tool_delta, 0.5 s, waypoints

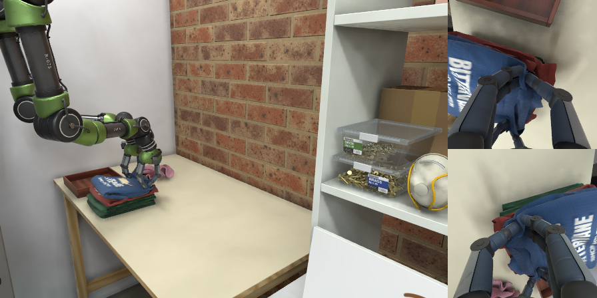R -317 499 1261, -19 97 -15, -85 -24 -46, 0, tips 0 -13 144, 12 4 147, -12 5 147. L -413 500 1377, -19 97 -15, 64 24 73, 1, tips 0 11 145, 12 -7 148, -12 -7 146. Base. Camera 587, 0 27 96, 100 0 0

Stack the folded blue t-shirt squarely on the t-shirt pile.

R501497501502499500502t500493500i500514499m500513499 L501502500498500500502t500508499i500489498m500488500 B500500500
